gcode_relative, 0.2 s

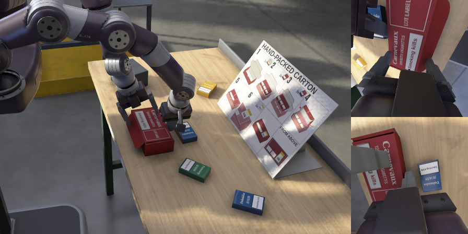R 548 -99 42, -6 34 -94, 99 10 -3, 0. L 459 -53 63, 36 2 -93, -93 -3 -36, 94. Base. Camera 267 -1070 858, 23 76 -61, 97 -24 7

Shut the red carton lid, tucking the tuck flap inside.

T1 G91 G1 X0.3 Y-0.1 Z-0.2
T2 G91 G1 X3.2 Y0.0 Z-9.0 A0.3 B-1.4 C0.2 S93.5
